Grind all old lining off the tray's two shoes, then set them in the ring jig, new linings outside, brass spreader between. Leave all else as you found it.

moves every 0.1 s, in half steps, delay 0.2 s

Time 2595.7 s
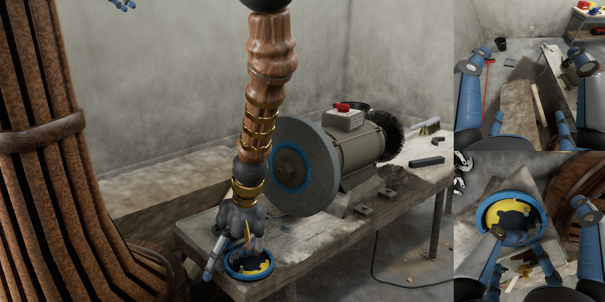C522 R497657463485595526425472560018t500481677i616500677m501518677r384500677e513493409 L413485641580550534560434455195t500610679i610500679m500390679r390500679e298517564

hold
R498500504
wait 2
R498500502
hold
Rt500498500i507500497m500504500r493500497
R500498500t500496501i516500491m499506501r483500491
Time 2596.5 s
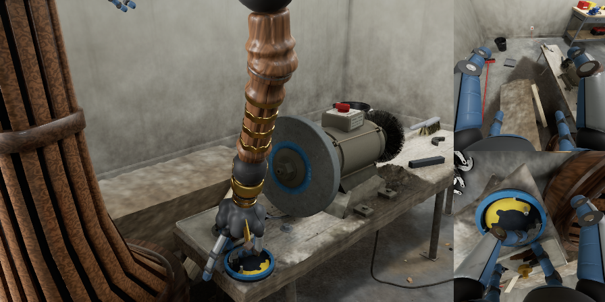C522 R496657464485595526425472560018t500481677i616500677m501518677r384500677e513493409 L413485641580550534560434455195t500610679i610500679m500390679r390500679e298517564

R500496498t500494501i517500491r480500488
R502494498t500495501i516500490r480500486
R502492500t500498501i514500491m500502501r486500490
R502490500i512500491r490500492
R500490500i509500493
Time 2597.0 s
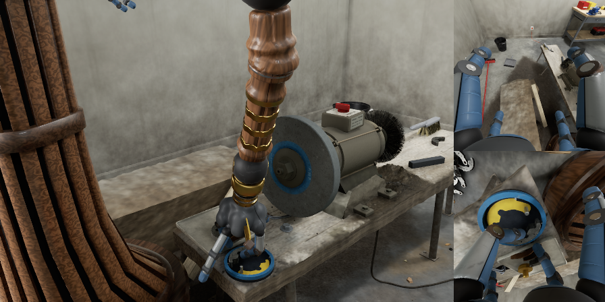C522 R497656463485595526425472560030t500474678i637500665m500524678r360500663e514492408 L413485641580550534560434455195t500610679i610500679m500390679r390500679e298517564

R500492500r497500497
Ri503500497
hold
R498502502
R498498502i503500497
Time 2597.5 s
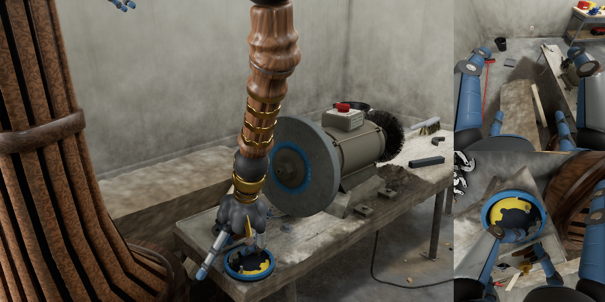C522 R497654463485595526425472560030t500475679i644500659m500525679r354500658e514490407 L413485641580550534560434455195t500610679i610500679m500390679r390500679e298517564

R498480504
R491462509498496500500
R469460536494484494500
R449466567489472485500
R440474586485466483500
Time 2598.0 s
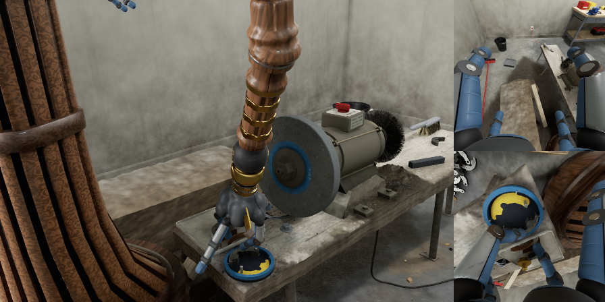C522 R495648466486596523421475556030t500475679i643500660m500525679r354500657e512488402 L414485641580550534560434455195t500610679i610500679m500390679r390500679e298517564

R440484586485464483500
R444502578485464485500
R451516569485468487500
R455522565485470489500
R458526559487470489500
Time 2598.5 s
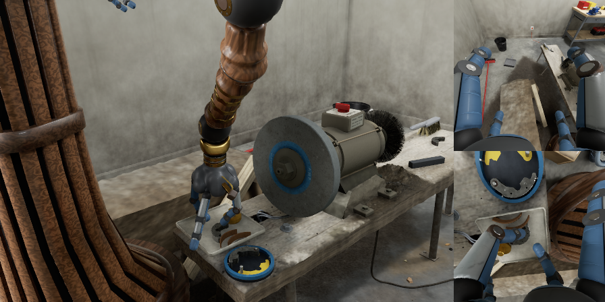C522 R480645486495600507405493530030t500475679i643500660m500525679r354500657e507501413 L413485641580550534560434455195t500610679i610500679m500390679r390500679e298517565

R471534540490480493500
R487538517496492496500
R498526504
R500510502500500500500
hold
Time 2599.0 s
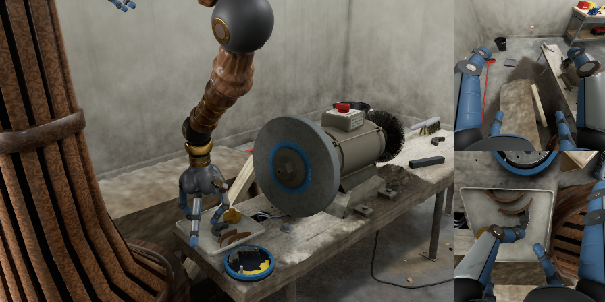C522 R474653494500600500401500515030t500475679i643500660m500525679r354500657e504511427 L413485641580550534560434455195t500610679i610500679m500390679r390500679e298517565

hold
hold
hold
R500502500
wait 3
R512504499500480500500t500501500i503500498m500499500
R523506494500460500500t500504498i501500499m500494497r503500502
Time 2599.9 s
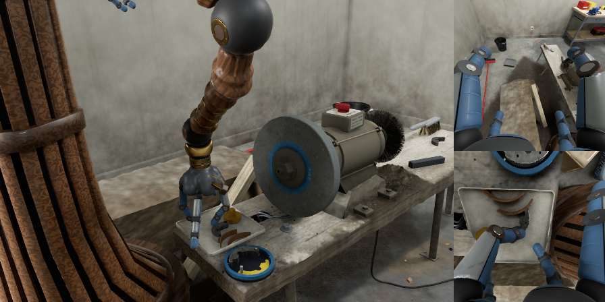C522 R475653494500600500401500515030t500475679i643500660m500525679r354500657e504511427 L413485641580550534560434455195t500610679i610500679m500390679r390500679e298517565

R527506492500454500500t500502500i502500498m500498500r499500500
R523508494500456500500t500501499i501500499m500498499r499500500
R514514497500472500500t500503499i497500502m500496498r502500502
R504518500500490500500t500499500i501500499m500501500r501500500
R500520500500498500500t500502500i499500501m500497499r501500501
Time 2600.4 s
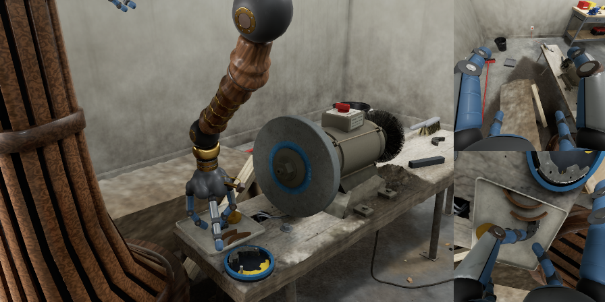C522 R480656492500600500402500479021t500479677i643500660m500520677r356500660e514507435 L414485641580550534560434455195t500610679i610500679m500390679r390500679e298517565

R498520500t500504498i494500505m500494497r501500501
R498518502t500506497m500491496r505500504
R500514502t500499502i503500498m500503503r496500496
Rt500497502i505500496m500504503r495500496
Rt500499500i501500499m500501500r497500498
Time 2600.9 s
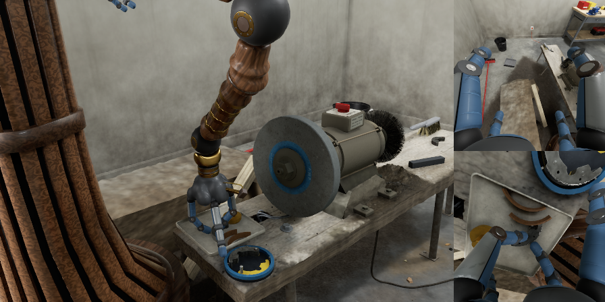C522 R480659492500600500402500479013t500482676i639500663m500515675r361500664e513509437 L413485641580550534560434455195t500610679i610500679m500390679r390500679e298517565

R500504502t500498501i503500497m500503501r497500497
Ri502500498
Rt500499502m500502503
R500502502t500504500m500498501
R500504502t500505500m500496500
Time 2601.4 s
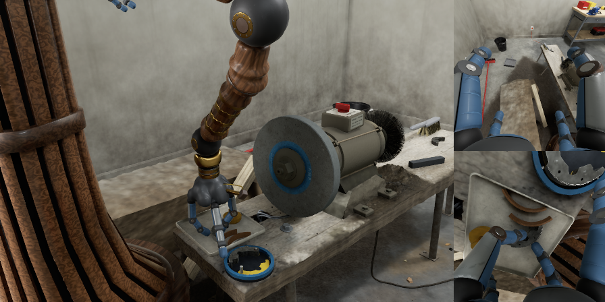C522 R480660492500600500402500479023t500478679i645500658m500521678r359500662e512509437 L413485641580550534560434455195t500610679i610500679m500390679r390500679e298517565

Rt500505500m500495500
R498504502t500505500m500495500
Rt500501500m500499500
Rt500504497i499500501m500494496r496500496
Rt500507495i493500506m500489493r500500499
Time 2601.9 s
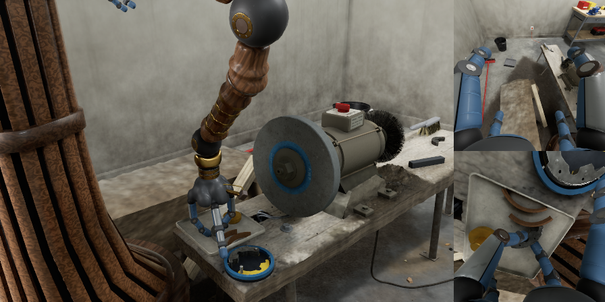C522 R480660492500600500402500479014t500483680i646500658m500517680r359500662e512509437 L413485641580550534560434455195t500610679i610500679m500390679r390500679e298517564

Rm500490494r504500504
Rt500504498i492500506m500495497r505500504
Rt500503499i492500506r504500503
Ri492500506r503500502
Ri492500505m500495497r503500502
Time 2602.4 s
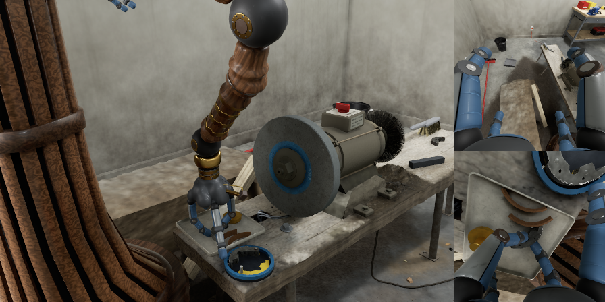C522 R480661492500600500402500479011t500485678i637500665m500516678r365500667e512509437 L413485641580550534560434455195t500610679i610500679m500390679r390500679e298517565

Ri492500505
Ri494500504r503500502
Rt500504498i493500504m500493497r504500502
R500500502t500505497i493500504m500492496r505500503
Rt500506497m500491496r506500503
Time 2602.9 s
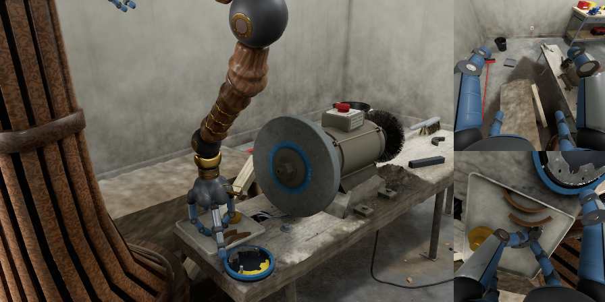C522 R480661492500600500402500479011t500485678i628500671m500516678r369500670e512509437 L413485641580550534560434455195t500610679i610500679m500390679r390500679e298517564

R498494504i492500504r507500504
R498484506r507500504
R498470504t500505498i494500503m500494497r507500504
R500458500500498500500t500504498i499500500m500496498r503500501
R507454490500484500500i501500499m500495497
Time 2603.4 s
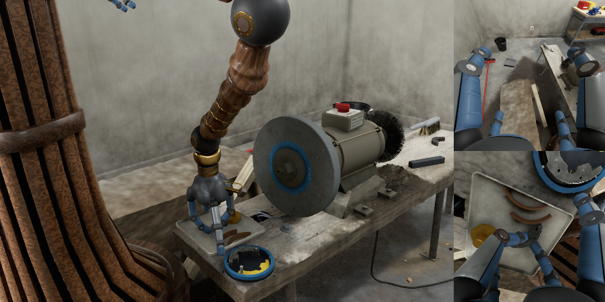C522 R480657493500600500402500479010t500485678i619500676m500515678r379500675e514508436 L413485641580550534560434455195t500610679i610500679m500390679r390500679e298517564

R511456481500466500500t500506496i501500499m500493496r501500500e537460481
R520466469500448500500t500507496i499500500m500491495r502500501e526462468
R523478461500436500500i498500501m500490495r503500501e528462472
R527482458500432500500t500508496i498500501m500489494r503500501e528462476
R527482458498432500500t500509495i498500501m500487493r502500501e526462476
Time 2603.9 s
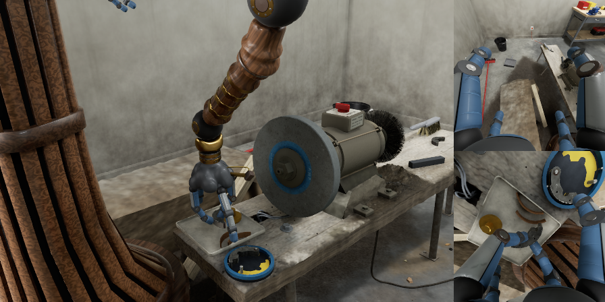C522 R484646486500600500417500445010t500485678i618500675m500515678r382500676e522498430 L413485641580550534560434455195t500610679i610500679m500390679r390500679e298517564

R527482458500432500500m500488493e527460480
R527484458500430500500e524460478
R527486458500430500500i499500501e516464473
R529490458498432500500e519464483
R531496460498432500500e522466496
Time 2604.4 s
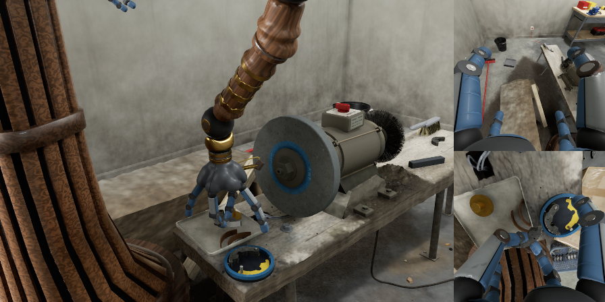C522 R491642474500600500468501405009t500485678i616500676m500514678r384500677e528488425 L413484641580550534560434455195t500610679i610500679m500390679r390500679e298517565

R533502460500432500500e533466516
R535508460500432500500e541468541
R537510460500430500500e542472553
R539512463498430500500e536476555
R537512462498432502500e528482552
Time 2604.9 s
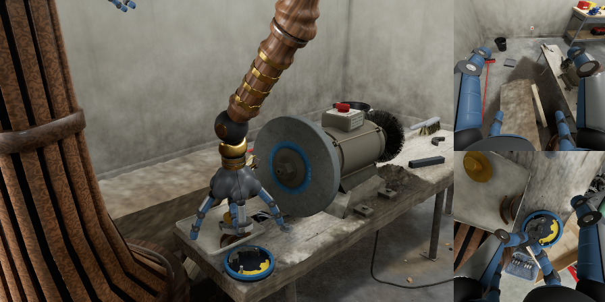C522 R501642463501600501533500406009t500485678i616500677m500514678r384500677e538480433 L413485641580550534560434455195t500610679i610500679m500390679r390500679e298517564

R539512461498432500500
R537512462500434500500
R530518468500442502500
R526524474498452500500
R513532487498472500500
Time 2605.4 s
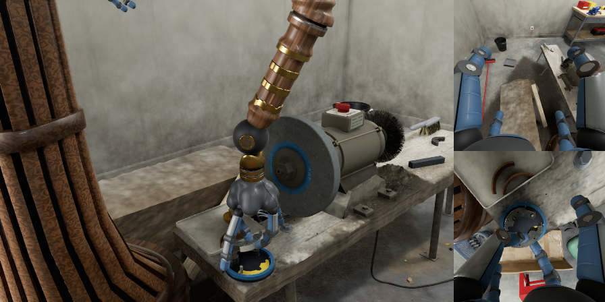C522 R511646452500600501582501443009t500485678i616500677m500514678r384500677e543477446 L413485641580550534560434455195t500610679i610500679m500390679r390500679e298517564

R502534498
R500520502
R500506502
hold
hold
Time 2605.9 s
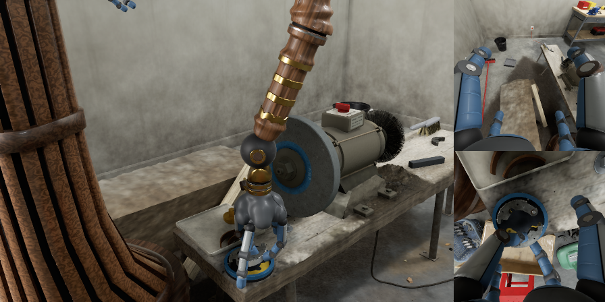C522 R512652450500600500589500454009t500485678i616500677m500514678r384500677e541482449 L413484641580550534560434455195t500610679i610500679m500390679r390500679e298517564

hold
R500504500498500504500
R502506500495502508500e498504500
R504508500497502508500
R504508500498500506500
R500508502t500510494m499489494r501500500
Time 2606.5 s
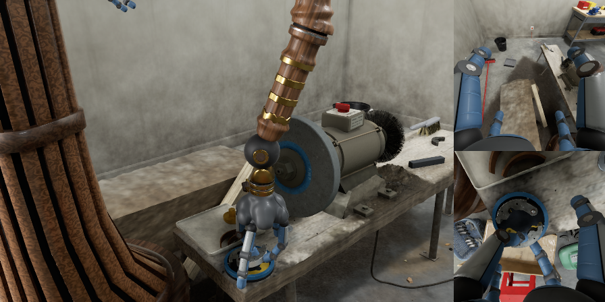C522 R513654450496600498588503453009t500485678i616500677m500514678r384500677e541482451 L413485641580550534560434455195t500610679i610500679m500390679r390500679e298517564

R498506502
R500508500e491508481
R500508502
R498508502
R498508502
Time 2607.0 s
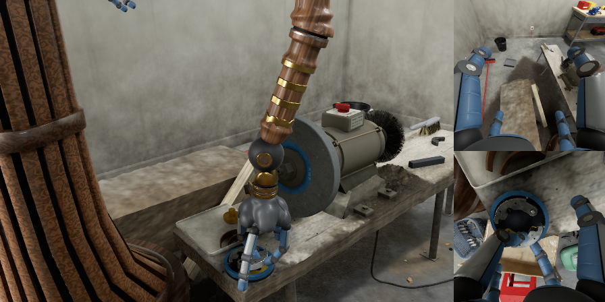C522 R513656450495600497588504453009t500486678i616500677m500514678r385500677e540484451 L413484641580550534560434455195t500610679i610500679m500390679r390500679e298517564

hold
hold
hold
R500500502
R500502502
R500504502500502502500
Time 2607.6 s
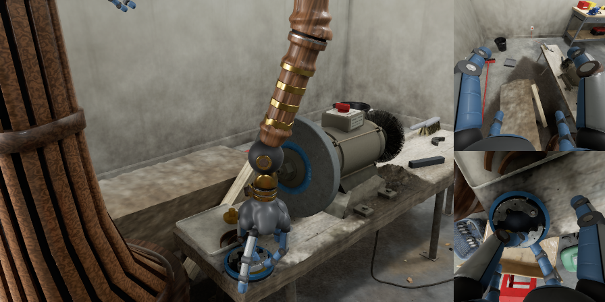C522 R513657450495600498588504453009t500486678i616500677m500514678r385500677e539485451 L413485641580550534560434455195t500610679i610500679m500390679r390500679e298517564

R500504502
R500504502
hold
hold
R500502502t500505497m499494497
